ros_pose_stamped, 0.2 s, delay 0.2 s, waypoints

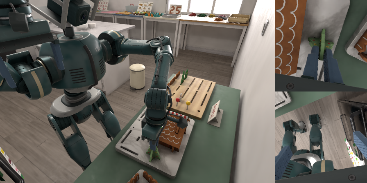R 270 -239 393, 0 0 -100, 0 -100 0, 110. L 506 -34 91, 1 0 -100, 18 -98 0, 11. Base. Camera 700 -355 573, -54 64 -55, 77 64 -1
right_pose: {position: {x: 0.2696, y: -0.2394, z: 0.3927}, orientation: {x: -1.000, y: 0.000, z: 0.000, w: 0.001}}
right_gripper: {position: 0.1100}
left_pose: {position: {x: 0.5064, y: -0.0341, z: 0.0906}, orientation: {x: 0.996, y: 0.089, z: 0.004, w: 0.001}}
left_gripper: {position: 0.0109}
base: {forward: 0.0000, left: 0.0000, turn_left: 0.000}

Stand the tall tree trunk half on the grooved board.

right_pose: {position: {x: 0.2701, y: -0.2389, z: 0.3926}, orientation: {x: -1.000, y: 0.000, z: 0.000, w: 0.001}}
left_pose: {position: {x: 0.5064, y: -0.0342, z: 0.0996}, orientation: {x: 0.996, y: 0.091, z: 0.004, w: 0.001}}
left_gripper: {position: 0.0239}
base: {forward: -0.0003, left: 0.0002, turn_left: 0.000}
